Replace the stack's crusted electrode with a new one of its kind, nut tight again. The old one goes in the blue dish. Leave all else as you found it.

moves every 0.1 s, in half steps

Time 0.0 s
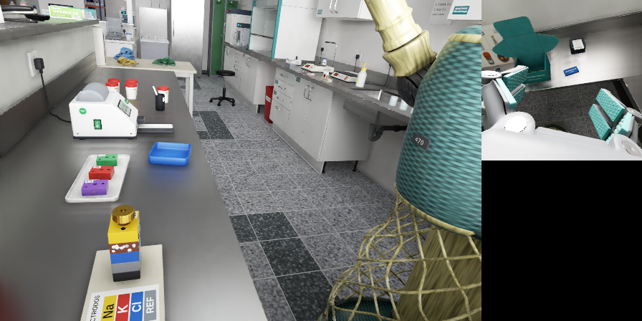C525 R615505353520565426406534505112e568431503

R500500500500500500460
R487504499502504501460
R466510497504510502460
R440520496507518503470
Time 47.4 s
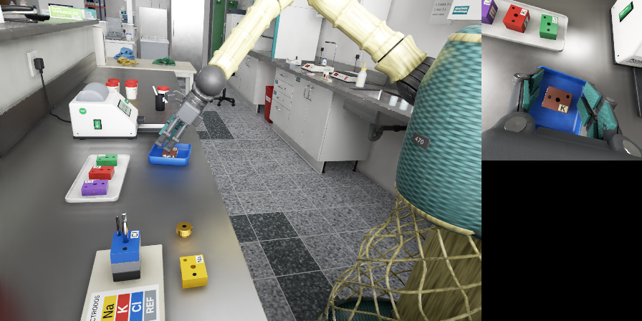C525 R452589472445584495488498599072e550463538

R480466477508466488500
R472478470505462489500e491526520
R468490470505460489500e479564545
R466492469505460489500e473586554
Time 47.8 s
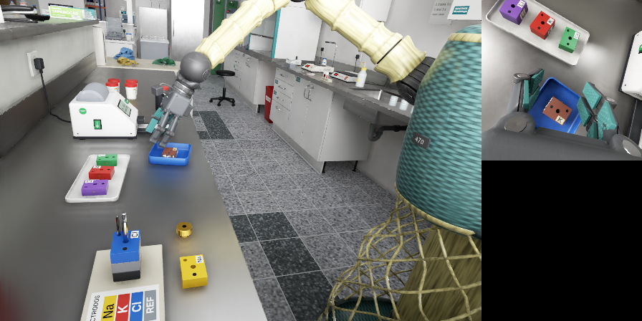C525 R445584466456588484460496591072e548466540

R461492460503454488500e467604548
R454494452502448490500e462602524
R449496448499444493500
R446498444496442494500
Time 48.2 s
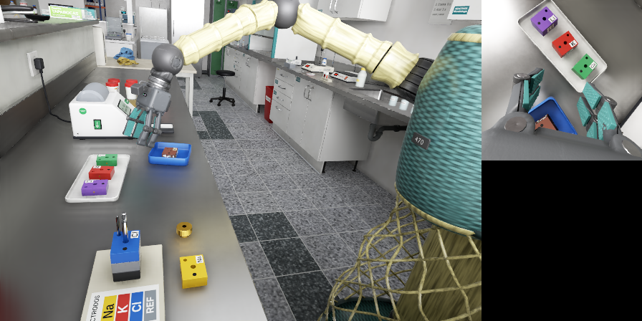C525 R435583455473592471427500569072e540488545

R443498443495440497500
R442498440491436500500
R444500441488434501500
R449504448485434504500
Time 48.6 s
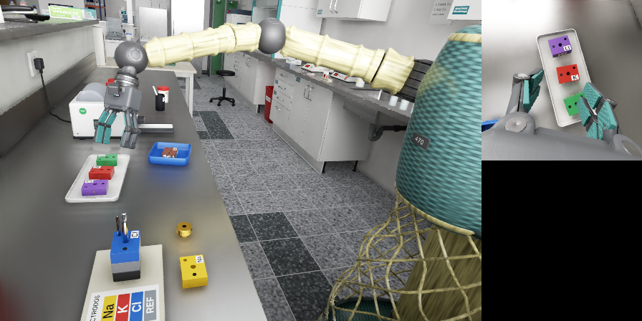C525 R422582442493589455403505526072e529509533

R456508458481436507500
R470510475479444508500
R484512486481456509500
R494508495490476507500
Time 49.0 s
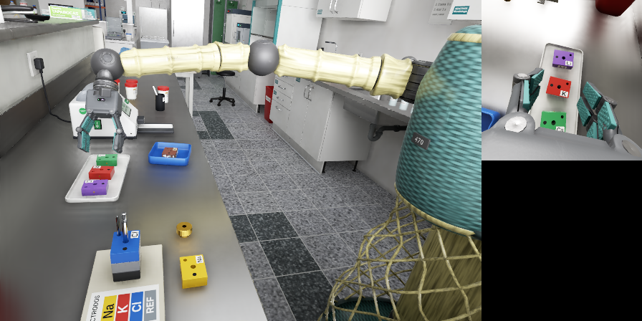C525 R417585438508581442401501487072e523525517

R497502497
hold
hold
hold
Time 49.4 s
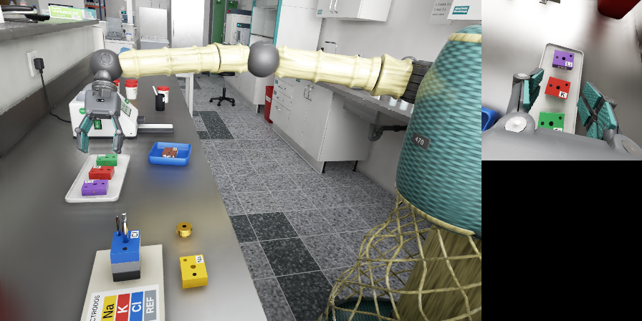C525 R416585438508581442401500486072e523526515

R501502498
R503516488500502500500
R506532477
R507538475
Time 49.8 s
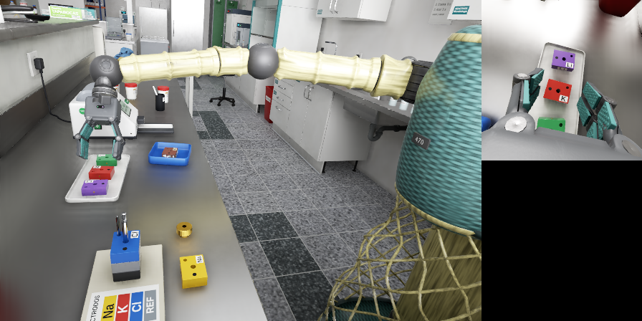C525 R417590434508581442401500487072e523528514

R506538478
R504532482
R504526486
R503514495
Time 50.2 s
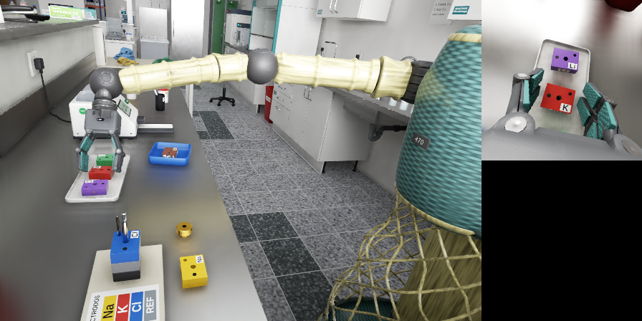C525 R418596431508581442401500487072e522532512

R501504498
hold
R500500500500502500473
R500500500
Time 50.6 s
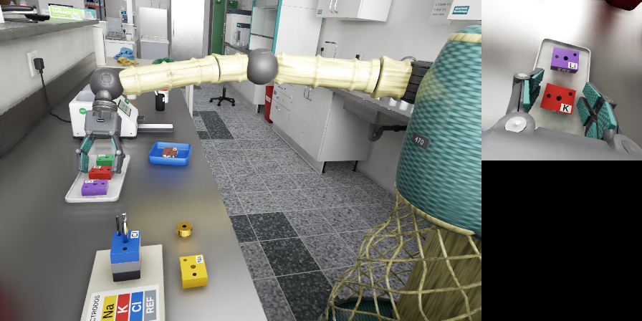C525 R418597431507581442401500488066e522532513

hold
hold
hold
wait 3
R501478498
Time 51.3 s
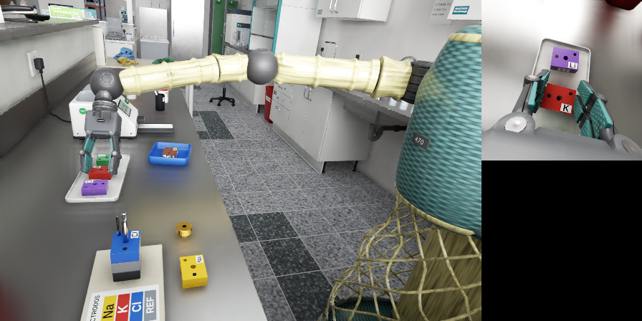C525 R418596431507581442401500488053e522532513

R502454496
R511434485
R524430467502502501500
R539442445505514498500e508438521
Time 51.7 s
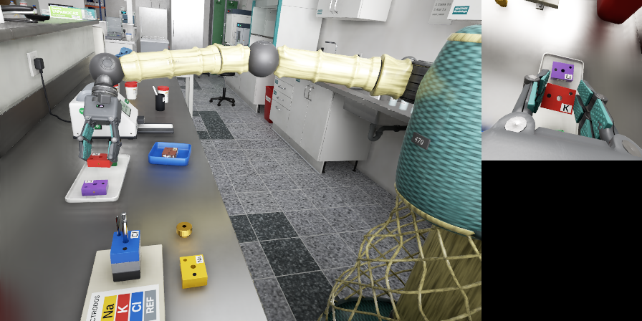C525 R420584428507582443401500489053e523525515

R551456429511528496500
R556464422512538497500
R555464420512546497500
R555466420511550496500
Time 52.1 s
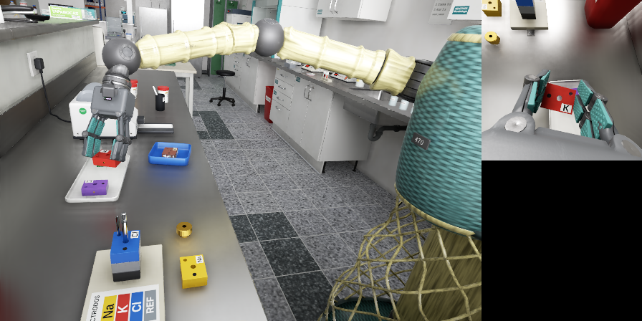C525 R431576411493586450401502517053e525507517

R557466420510550498500
R557466420508550502500
R556464418505552503500e529380423
R556466418503552503500e537378405
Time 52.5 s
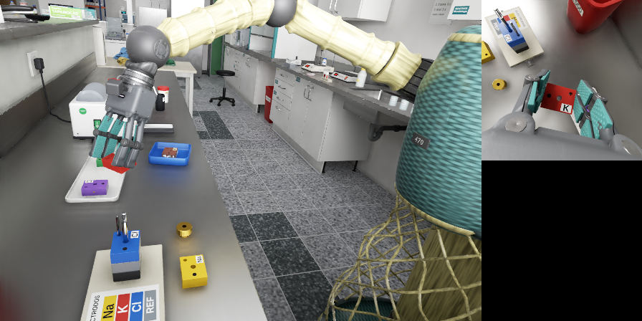C525 R443568393475589461415500553053e530483505

R557468420500552504500e548384392
R557472419497552505500e560390376
R557474419497552507500
R557482420496550509500
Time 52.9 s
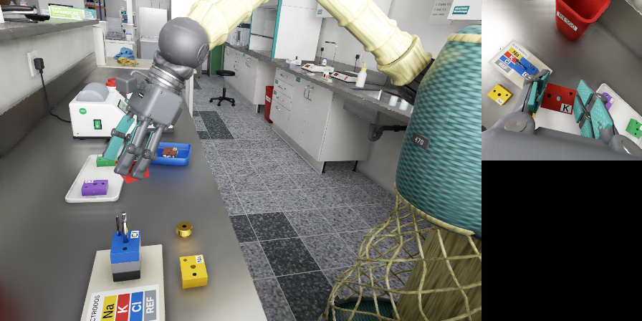C525 R454563378460587471439498579053e543459479

R553490423493546510500e576436359
R545500426490542511500e561466378
R537504429490536511500
R523508445493522506500
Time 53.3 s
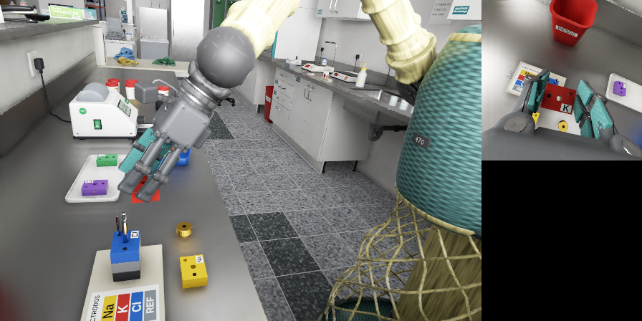C525 R466562359444582484471500596053e557449451

R512506464
R505504485500502500500
R500502496e493508501
Re489506510
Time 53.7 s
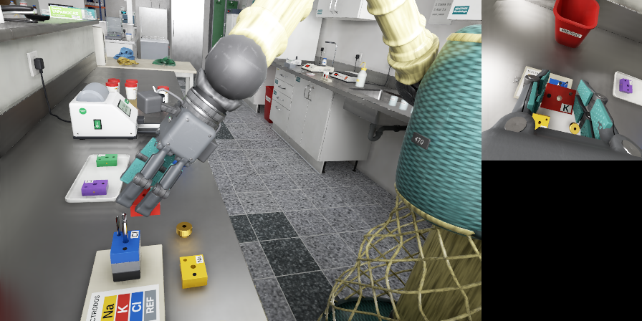C525 R467563354443581485475500597053e559451445

hold
hold
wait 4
R502500501
hold
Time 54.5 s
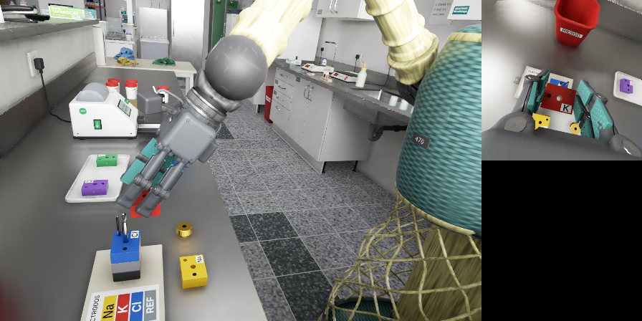C525 R467563354443581485475500597053e558451446

hold
R486498498
R472498494
R467502491
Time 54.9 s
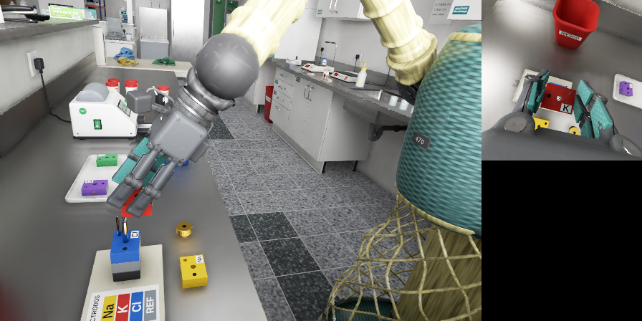C525 R463563353443581485475500597053e556454446

R468504492
R478506494
R488506497
hold
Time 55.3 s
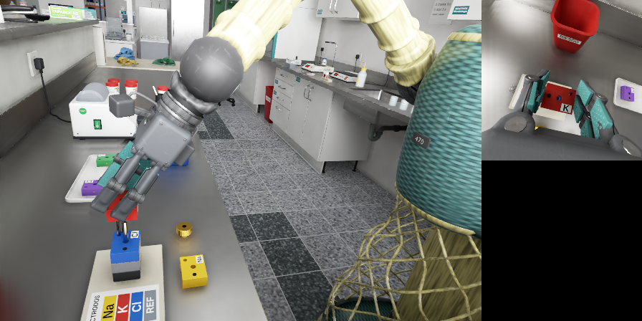C525 R459564352443581485475500597053e553458446

R500502500
hold
hold
hold
R500504500
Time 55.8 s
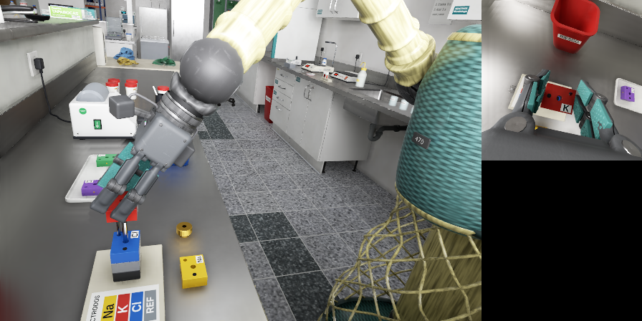C525 R459564352443581485475500597053e553458446

R500508500
R500510500
R502512501
R502512501
